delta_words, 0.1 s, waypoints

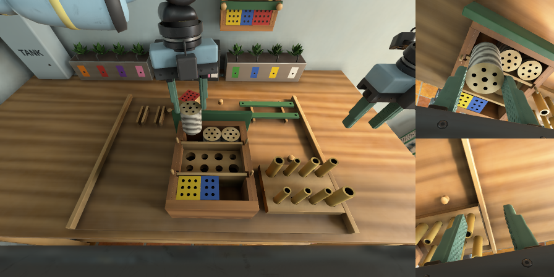R 341 270 250, 0 100 0, 100 0 -2, 49. L -39 248 280, 2 99 -14, 98 1 21, 47. Base. Head 0 53. Camera 435, 0 80 60, 100 0 0

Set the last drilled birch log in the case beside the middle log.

R right 0 ccw 1 L down 11 tipaway 0 close 10 B500500500 E497498
